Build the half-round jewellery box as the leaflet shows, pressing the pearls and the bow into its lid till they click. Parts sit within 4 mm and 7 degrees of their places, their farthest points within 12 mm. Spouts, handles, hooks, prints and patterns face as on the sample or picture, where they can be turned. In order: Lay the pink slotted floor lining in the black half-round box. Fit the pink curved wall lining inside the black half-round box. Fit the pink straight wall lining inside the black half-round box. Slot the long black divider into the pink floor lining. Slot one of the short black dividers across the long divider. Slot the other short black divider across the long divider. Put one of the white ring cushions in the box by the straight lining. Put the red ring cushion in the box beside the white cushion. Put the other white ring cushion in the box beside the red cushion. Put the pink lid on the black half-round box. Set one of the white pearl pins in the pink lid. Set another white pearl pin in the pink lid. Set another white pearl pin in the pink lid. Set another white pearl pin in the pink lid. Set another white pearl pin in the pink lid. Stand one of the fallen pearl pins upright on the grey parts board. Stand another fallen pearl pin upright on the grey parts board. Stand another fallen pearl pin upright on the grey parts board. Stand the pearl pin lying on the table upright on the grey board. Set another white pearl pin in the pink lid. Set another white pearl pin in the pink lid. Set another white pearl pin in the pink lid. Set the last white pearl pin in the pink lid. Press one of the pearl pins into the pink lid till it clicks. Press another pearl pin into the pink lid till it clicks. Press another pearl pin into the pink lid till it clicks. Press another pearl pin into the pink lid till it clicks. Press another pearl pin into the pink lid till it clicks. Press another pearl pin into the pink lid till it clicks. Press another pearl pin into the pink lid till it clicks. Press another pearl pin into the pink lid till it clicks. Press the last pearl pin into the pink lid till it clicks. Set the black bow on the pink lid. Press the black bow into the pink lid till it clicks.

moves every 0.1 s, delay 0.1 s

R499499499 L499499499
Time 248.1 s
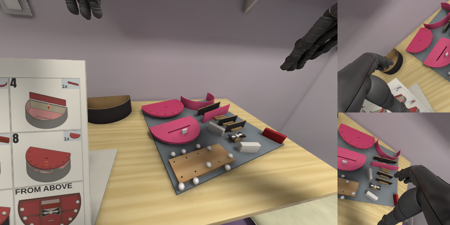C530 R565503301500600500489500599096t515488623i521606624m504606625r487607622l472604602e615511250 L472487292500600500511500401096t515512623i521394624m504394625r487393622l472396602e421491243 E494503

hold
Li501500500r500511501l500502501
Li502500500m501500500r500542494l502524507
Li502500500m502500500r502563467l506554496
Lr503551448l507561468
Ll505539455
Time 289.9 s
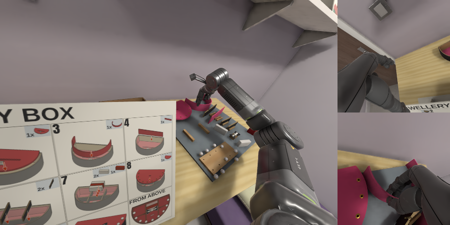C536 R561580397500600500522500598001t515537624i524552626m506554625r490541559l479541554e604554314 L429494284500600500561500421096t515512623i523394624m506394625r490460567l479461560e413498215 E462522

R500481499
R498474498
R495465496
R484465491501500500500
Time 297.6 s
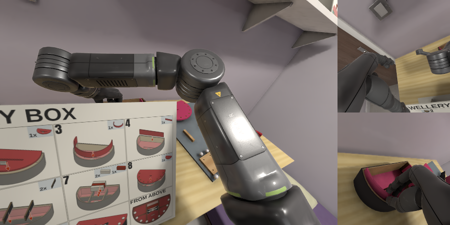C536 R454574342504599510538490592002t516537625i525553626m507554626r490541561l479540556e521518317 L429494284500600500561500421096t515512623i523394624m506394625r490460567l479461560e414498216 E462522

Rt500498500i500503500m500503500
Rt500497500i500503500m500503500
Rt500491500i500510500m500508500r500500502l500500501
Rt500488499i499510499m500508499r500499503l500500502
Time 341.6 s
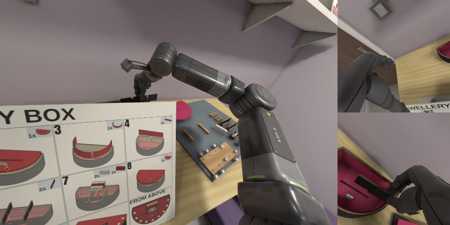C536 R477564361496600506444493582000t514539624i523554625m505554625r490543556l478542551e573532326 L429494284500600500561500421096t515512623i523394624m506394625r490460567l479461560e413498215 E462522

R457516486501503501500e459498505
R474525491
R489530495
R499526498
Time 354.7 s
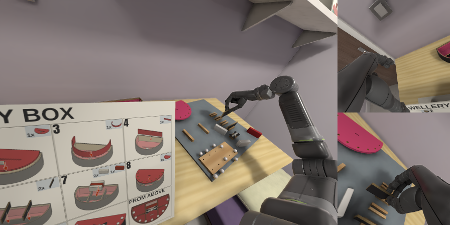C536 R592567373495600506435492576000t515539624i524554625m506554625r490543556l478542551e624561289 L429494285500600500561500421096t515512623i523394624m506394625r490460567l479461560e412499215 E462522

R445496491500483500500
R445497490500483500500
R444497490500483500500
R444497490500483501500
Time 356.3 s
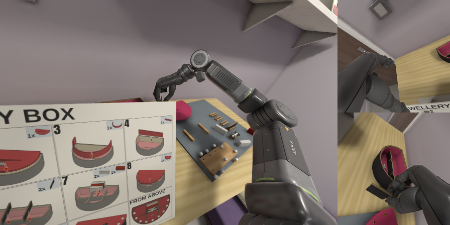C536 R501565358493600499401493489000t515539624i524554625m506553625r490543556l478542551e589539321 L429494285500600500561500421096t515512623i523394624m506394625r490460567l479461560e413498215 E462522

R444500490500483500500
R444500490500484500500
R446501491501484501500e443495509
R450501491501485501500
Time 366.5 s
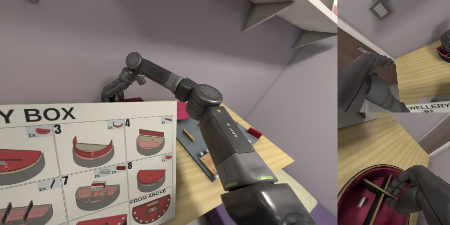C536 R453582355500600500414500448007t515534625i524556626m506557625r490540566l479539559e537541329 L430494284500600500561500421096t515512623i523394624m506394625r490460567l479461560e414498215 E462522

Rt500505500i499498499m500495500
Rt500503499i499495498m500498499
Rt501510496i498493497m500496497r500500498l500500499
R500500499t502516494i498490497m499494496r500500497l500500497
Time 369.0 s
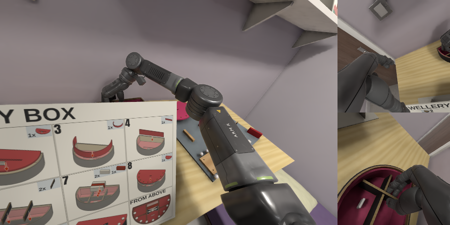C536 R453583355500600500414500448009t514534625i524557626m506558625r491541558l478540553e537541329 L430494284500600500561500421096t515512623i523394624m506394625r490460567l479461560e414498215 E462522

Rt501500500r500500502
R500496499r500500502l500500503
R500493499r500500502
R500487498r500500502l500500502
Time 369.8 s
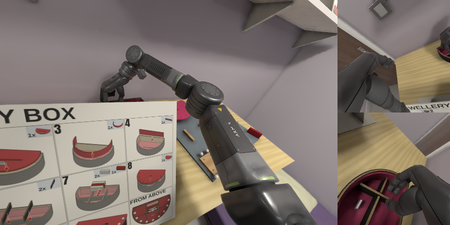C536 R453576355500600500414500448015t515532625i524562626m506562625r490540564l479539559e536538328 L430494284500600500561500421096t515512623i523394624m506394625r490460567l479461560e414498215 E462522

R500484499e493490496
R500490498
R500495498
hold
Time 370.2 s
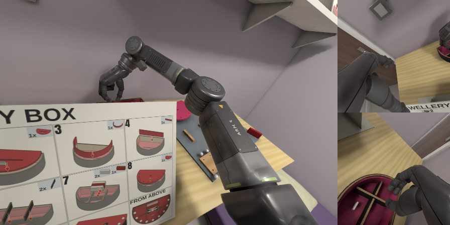C536 R453569355500600500414500448015t515532625i524562626m506562625r490540566l479539560e534534327 L429494284500600500561500421096t515512623i523394624m506394625r490460567l479461560e414498215 E462522

hold
R501499499
R502499499t500498500i500502499m500502500
R506499499500502500500m500503500
R512499499500504501500t500498500i500502500
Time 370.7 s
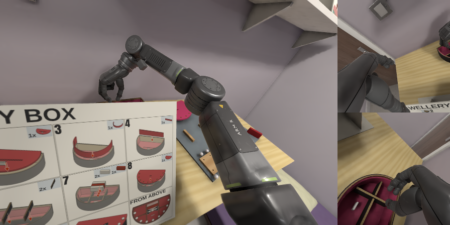C536 R453569355500600500414500448016t515531625i524562626m506562625r490540566l479539560e534534327 L429494284500600500561500421096t515512623i523394624m506394625r490460567l479461560e414498215 E462522

R522498500500506501500
R532498501500508501500
R542498502500511500500
R549499502500514500500e558502499
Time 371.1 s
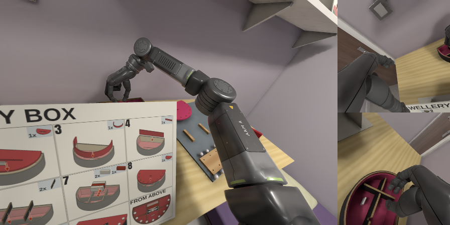C536 R463569355499600500410499457020t515530625i524564626m506564625r490540566l479539560e552535329 L430494284500600500561500421096t515512623i523394624m506394625r490460567l479461560e414498215 E462522

R553499502500515501500e560501495
R555499502499515501500e558504491
R556499502499515501500e557508487
R556499502500516501500e554509484
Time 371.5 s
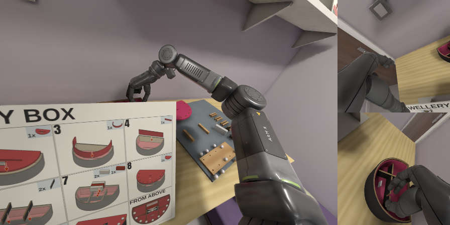C536 R482569357498600500403498474020t515530625i524564626m506564625r490540566l479539560e571535328 L429494284500600500561500421096t515512623i523394624m506394625r490460567l479461560e413498215 E462522

R556499502500516501500e552510481
R556498502500515500500
R556499502499515500500
R555498502500516500500
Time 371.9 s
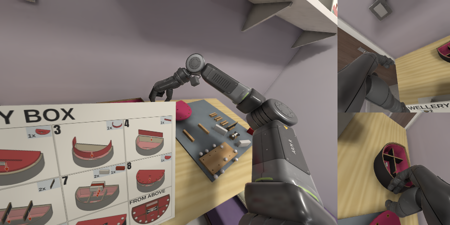C536 R508569359497600501400497499020t515530625i524564626m506564625r490540566l479539560e597541317 L429494284500600500561500421096t515512623i523394624m506394625r490460567l479461560e413498215 E462522

R555499502500516501500
R555499502500515501500
R556500502500515500500
R556499502500516500500
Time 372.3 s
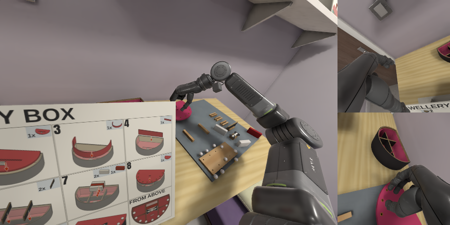C536 R531569360495600501402495521020t515530625i524564626m506564625r490540566l479539560e612549306 L429494284500600500561500421096t515512623i523394624m506394625r490460567l479461560e413498215 E462522

R555500502500516500500
R555500502500515500500
R556500502501515500500e517519474
R556500502501515501500e513520476
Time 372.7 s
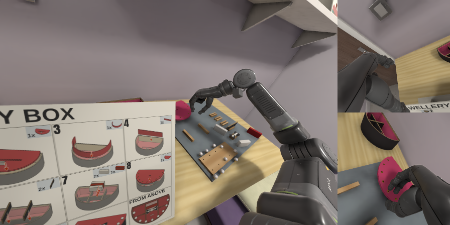C536 R551570362495600502409494540020t515530625i524564626m506564625r490540566l479539560e619555298 L429494285500600500561500421096t515512623i523394624m506394625r490460567l479461560e413498215 E462522

R555500502500516501500e512519477
R556500502500516500500e510515479
R556501502500516500500e508513481
R556501502501516500500e506513484
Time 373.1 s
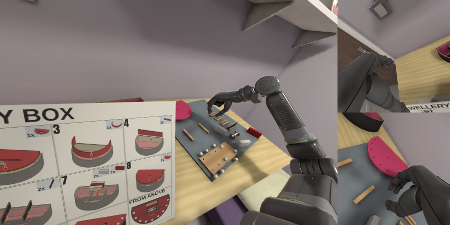C536 R577571363494600504422493562020t515530625i524564626m506564625r490540566l479539560e625564286 L429494284500600500561500421096t515512623i523394624m506394625r490460567l479461560e413498215 E462522

R553500503501515500500
R551502502501514500500
R544503501501512500500
R536504500501510500500
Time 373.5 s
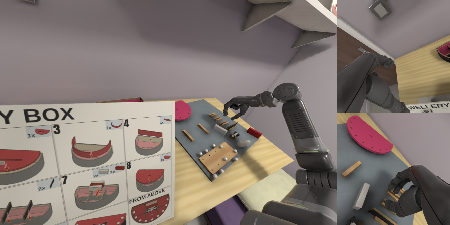C536 R596572365494600506434492575020t515530625i524564626m506564625r490540566l479539560e626567282 L429494285500600500561500421096t515512623i523394624m506394625r490460567l479461560e412499215 E462522

R521507500500506499500
R509509500500503499500
R502506499
hold
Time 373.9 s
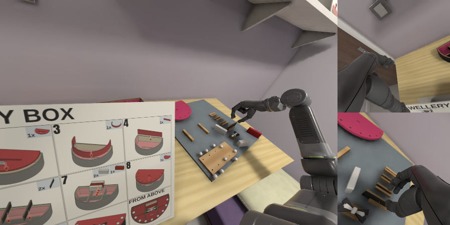C536 R606575366495600507442492581020t515530625i524564626m506564625r490540566l479539560e627568278 L429494285500600500561500421096t515512623i523394624m506394625r490460567l479461560e412499215 E462522

hold
R499498499
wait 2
R498498499
hold
R499498499
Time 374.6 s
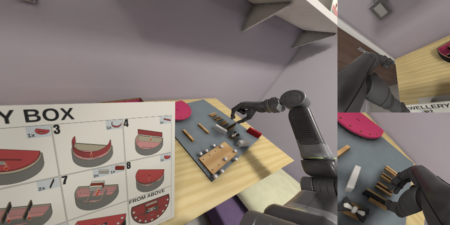C536 R606576366495600507442492581020t515530625i524564626m506564625r490540566l479539560e628568278 L429494285500600500561500421096t515512623i523394624m506394625r490460567l479461560e412499215 E462522

hold
hold
R501503499
R501509499
R501514499
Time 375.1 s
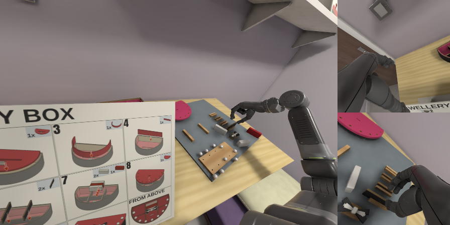C536 R606577366495600507442492581020t515530625i524564626m506564625r490540566l479539560e628568278 L429494285500600500561500421096t515512623i523394624m506394625r490460567l479461560e412499215 E462522

R501516499500501500500e500508495
R501514499
R500510499
R499505499
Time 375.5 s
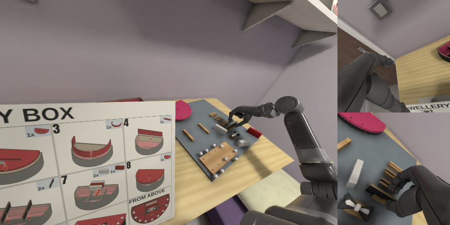C536 R606583366495600507443492582020t515530625i524564626m506564625r490540566l479539560e628570276 L429494285500600500561500421096t515512623i523394624m506394625r490460567l479461560e413498215 E462522

hold
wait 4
R501498498
hold
hold
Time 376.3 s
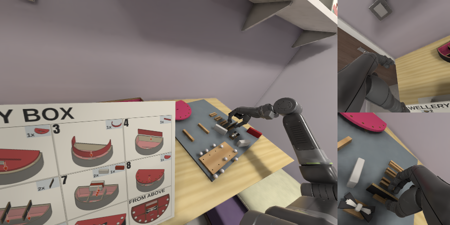C536 R606584366495600507443492582020t515530625i524564626m506564625r490540566l479539560e628571275 L429494285500600500561500421096t515512623i523394624m506394625r490460567l479461560e413498215 E462522

hold
Rt500504500i500496500m500497500
Rt500506500i500494500m500495500
Rt500506500i500494500
Rt500505500i500494500m500495500
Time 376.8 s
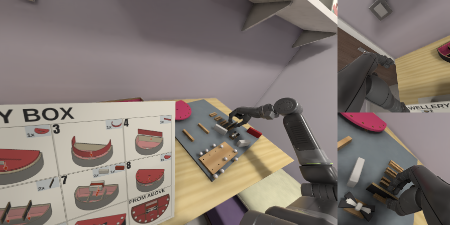C536 R606584366495600507443492582012t515534625i524560626m506561625r490540566l479539560e628571275 L429494285500600500561500421096t515512623i523394624m506394625r490460567l479461560e413498215 E462522

Rt500505500i500494500m500495500
Rt500505500i500493500m500495500
Rt500505500m500495500
Rt500500499i499498499m500495500
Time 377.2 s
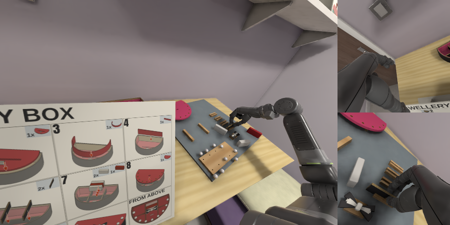C536 R606584366495600507443492582003t515538625i525555627m506556626r490540566l479539560e628571275 L429494285500600500561500421096t515512623i523394624m506394625r490460567l479461560e413498215 E462522

R500499499t501510496i498494497m500497498l500500499
Rt502518493i497491496m500495496r500500497l500500497
Rt503525491i497489496m499493495l501500497
Rt502522492r500500497
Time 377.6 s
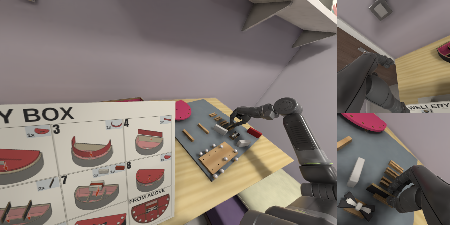C536 R606584366495600507443492582000t515539624i524554626m507554625r490540564l478539558e628571275 L429494285500600500561500421096t515512623i523394624m506394625r490460567l479461560e413498215 E462522

Ri497487495r500500497l501501498
Rm500491496l501501498
Rr500500497l500500498
Rr500500497l500500498
R500496499
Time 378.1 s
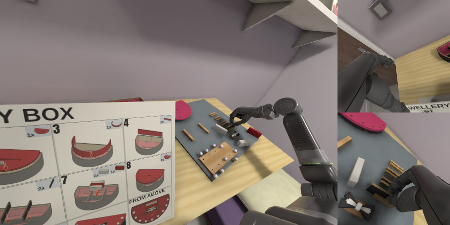C536 R606584366495600507443492582000t515540624i523554626m507555625r490540560l479540554e628571275 L429494285500600500561500421096t515512623i523394624m506394625r490460567l479461560e413498215 E462522

R500491499i498487495m499491495r500501497l500501498
R499485499
R499480499
R498473498500499500500i496488495r499501499l500501499
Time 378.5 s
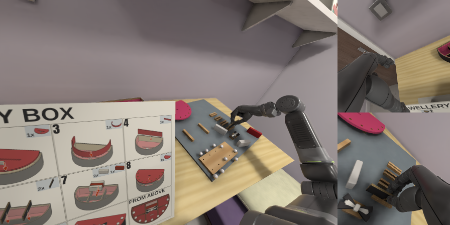C536 R606580366495600507443492582000t515540625i525553626m507555625r491541557l479541552e628570276 L429494285500600500561500421096t515512623i523394624m506394625r490460567l479461560e413498215 E462522

R495464498500498500500
R482464498500494500500
R463474497500489500500r500502499e494490518
R448486496500484500500e493493518
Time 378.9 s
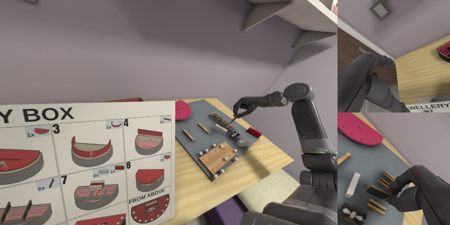C536 R599567365495600507436492577000t514540625i523553626m507555625r490542556l478541551e626565283 L429494285500600500561500421096t515512623i523394624m506394625r490460567l479461560e412499215 E462522

R443493496500482500500e493493517
R442496496500481500500
R442496496500482501500
R442496496500482501500
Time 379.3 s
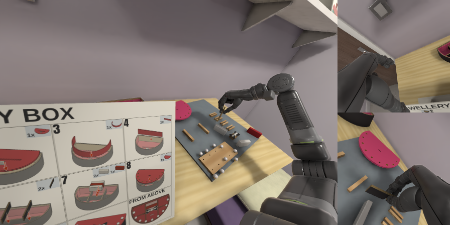C536 R578566364494600505421492560000t514540625i523553626m507555625r490543556l478541551e624562288 L429494285500600500561500421096t515512623i523394624m506394625r490460567l479461560e413499215 E462522

R441496495500482501500
R441497495500481500500
R441497496500481500500t504521492i498489496m498490495
R442497496500482501500
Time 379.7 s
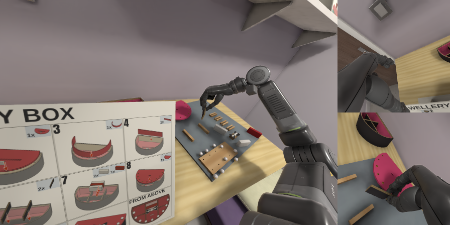C536 R554565362493600503408492538000t514540625i523553626m507555625r490543556l478541551e619555297 L429494284500600500561500421096t515512623i523394624m506394625r490460567l479461560e413498215 E462522

R442497496500482501500
R442498496501482501500
R441499496501481501500e468480528
R441500496500482500500e466480529
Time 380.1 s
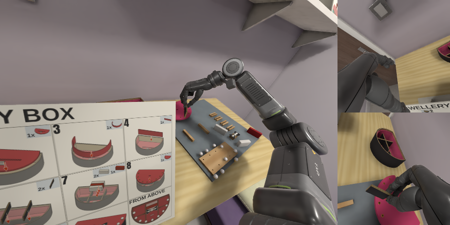C536 R530564361492600501401492512000t515540625i525553626m505555625r490543556l478541551e610548308 L429494284500600500561500421096t515512623i523394624m506394625r490460567l479461560e413498215 E462522

R442500496500482500500e462481528
R441501495500482500500e457484527
R441501496500482501500e453486525
R442501496500482501500e449488523
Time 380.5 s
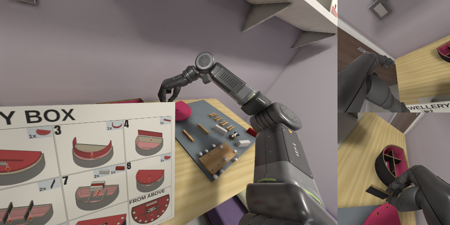C536 R506566360492600498401492487000t515539625i525553626m505555625r490543556l478541551e594541319 L429495285500600500561500421096t515512623i523394624m506394625r490460567l479461560e413499215 E462522

R442500496501481501500
R442500495501482500500
R442500495500482500500
R450503496500484500500
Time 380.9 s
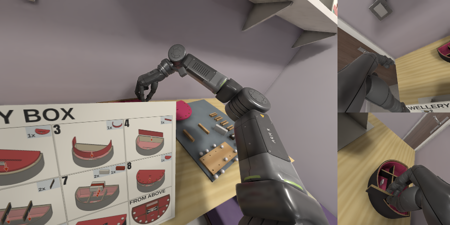C536 R483566358492600496408492461000t515540625i525553626m505555625r490543556l478541551e572536327 L429494284500600500561500421096t515512623i523394624m506394625r490460567l479461560e413498215 E462522

R459508496501487501500
R474512497501492501500e468503502
R488513498
R498509499
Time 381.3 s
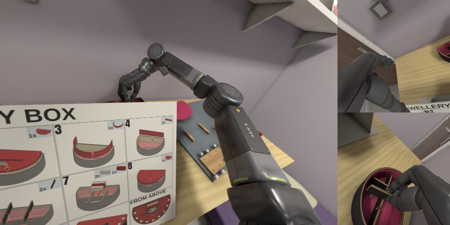C536 R468570357493600495416491447000t515540625i525553626m505555625r490543556l478541551e552537330 L429494284500600500561500421096t515512623i523394624m506394625r490460567l479461560e414498215 E462522

R501505499
R501500499500500500500
hold
hold
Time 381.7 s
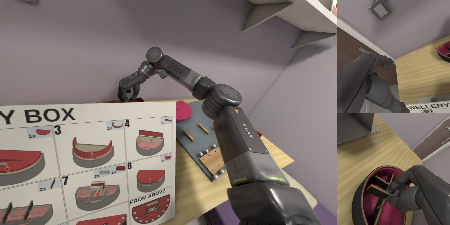C536 R468572357493600495416491447000t515540625i525553626m505555625r490543556l478541551e551538330 L429494284500600500561500421096t515512623i523394624m506394625r490460567l479461560e413498215 E462522

R502499502500502499500
R505500505499505498500
R507503507499506498500
R507506506500505498500
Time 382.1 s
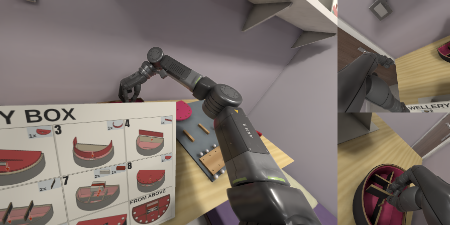C536 R469573359494600494413492451000t515540625i525553626m505555625r490543556l478541551e552538330 L429494284500600500561500421096t515512623i523394624m506394625r490460567l479461560e413498215 E462522

R505509503500503499500
R502511500
R500510499
R500510499
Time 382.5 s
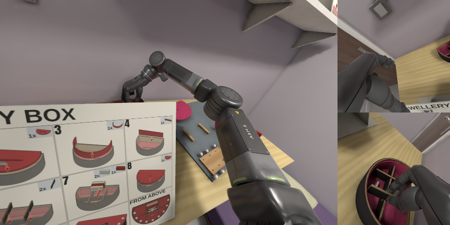C536 R471577360495600494412493454000t515540625i525553626m505555625r490543556l478541551e553540331 L429494284500600500561500421096t515512623i523394624m506394625r490460567l479461560e413498215 E462522

R500509499
R500509499
hold
hold
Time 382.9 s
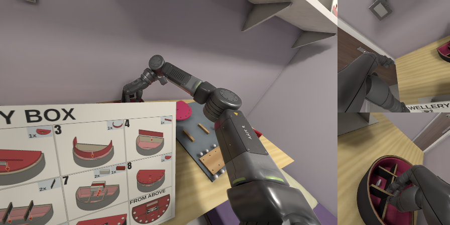C536 R471580361495600494412493454000t515540625i525553626m505555625r490543556l478541551e554542331 L429495285500600500561500421096t515512623i523394624m506394625r490460567l479461560e413498215 E462522

R500502498500500499500
hold
hold
R500499499t502511497i498494498m500495498
R500497499t501500500i500499500m500499500
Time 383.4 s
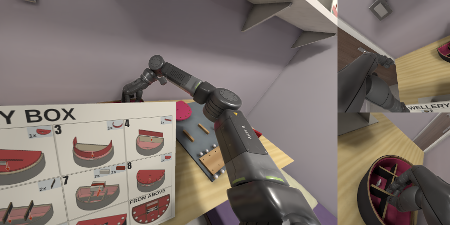C536 R471580361495600494412493454000t515540625i525553626m505555625r490543556l478541551e553542331 L429495285500600500561500421096t515512623i523394624m506394625r490460567l479461560e413498215 E462522

R500496499501500499500t500499500i500501500m500501500
R500495498502499498500t500499500i500501500m500502500
R499494498504498496500t500499499i500502499m500502499
R498492498505498494500t500498500i500503500m500503500e488488498
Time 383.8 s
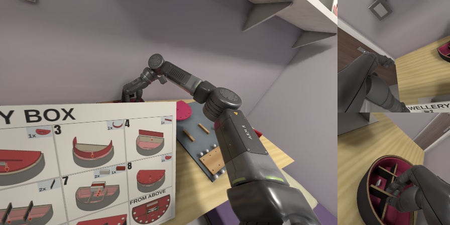C536 R471579360497600495412495453004t515537625i525555627m506557626r490543556l478541551e553541330 L429494284500600500561500421096t515512623i523394624m506394625r490460567l479461560e413498215 E462522

R498492498505498493500t500495499i499507499m500505500r500498504l500499502
R499492498505498493500m500504500r500499503l501498505
R500494498504499495500t500497500i499504500m501501500r500498507l500499504
R499495498503499497500t500499500i500501500r500499504
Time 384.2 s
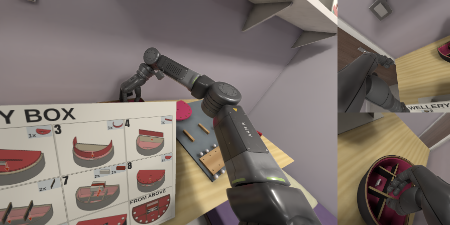C536 R471577361506600502413506451012t515533624i524560626m506561625r490542559l478540553e549536330 L429494284500600500561500421096t515512623i523394624m506394625r490460567l479461560e413498215 E462522

R500497499502499498500r500500504l500500502
Rr500500502
Rr500500502
Rr500500502l500500502
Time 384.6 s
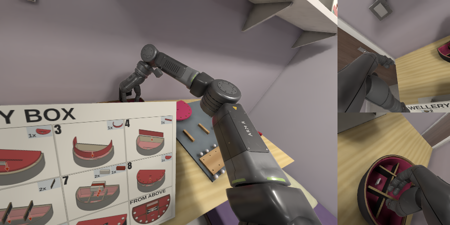C536 R471576361509599505414510450013t515532624i524561626m507561625r490541565l478540558e548535329 L429494284500600500561500421096t515512623i523394624m506394625r490460567l479461560e413498215 E462522

Rr500500502
Rt500505500i500494500m500495500r500499502l501499502
Rr500499501
Rt500505500i500494500m500495500
Rt500505500i500494500m500495500
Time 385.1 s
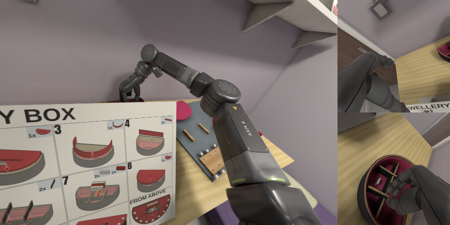C536 R471576361509599505414510450005t515536624i524556626m507556625r490540566l479539559e548535329 L429494284500600500561500421096t515512623i523394624m506394625r490460567l479461560e413498215 E462522

Rt500504500i500495500m500495500
Rt500505500
Rt500503499i499496499m500498499
Rt501512496i498493497m499494497r500500498l500501498
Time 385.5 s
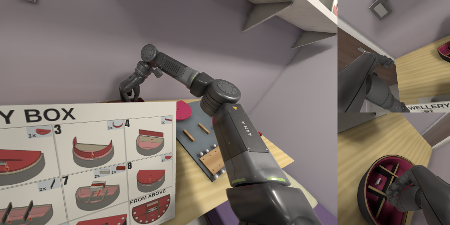C536 R471576361509599505414510450000t515541625i524551626m507552626r490540566l479539559e548535329 L429494284500600500561500421096t515512623i523394624m506394625r490460567l479461560e413498215 E462522

R500501498t502520491i497490495m499490494r500500497l500500497
R500504498t502514495i498493497m499493497r500500497l501500497
R500507498t501504498i500498499m500498499r500500497l501501497
R500507499t500502500i500499500r500500497l501501498
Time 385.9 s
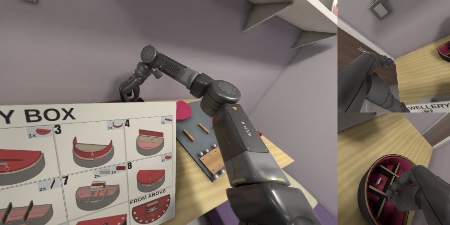C536 R471577361509599505414510450000t515543624i524550625m506550624r490540563l479539556e548536330 L429494284500600500561500421096t515512623i523394624m506394625r490460567l479461560e413498215 E462522

R501509499t501502499m499499500r500500497l500500498
R501509499r500501498l500501499
R500509499
R500509499
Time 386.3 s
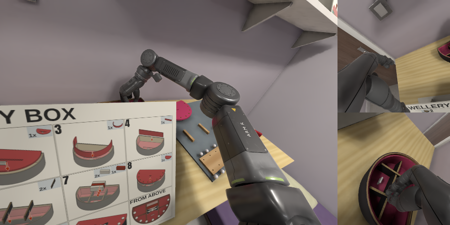C536 R471580361509599505414510450000t515541624i524550625m505549624r490541560l479541554e549537330 L429494284500600500561500421096t515512623i523394624m506394625r490460567l479461560e413498215 E462522

R500508499l500500501
Rt501513495i498494497m500496498r499500500
Rt503523490i496489495m499492495r499501499l500499500
Rt504527487i496487494m499489494r500501498l500500498
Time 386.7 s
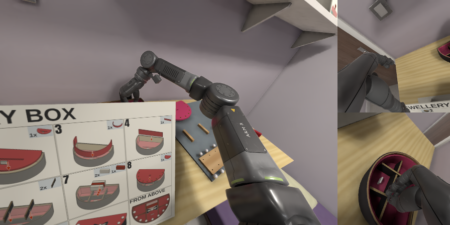C536 R470581361508599506414510450000t515542624i523549625m505549624r490541560l479541555e548538331 L429494285500600500561500421096t515512623i523394624m506394625r490460567l479461560e413499216 E462522

R500507499t504526487m500490494r500501497
Rt504523488i497488494l500501498
R501504499r500501498l500501498
R502500499m498493496
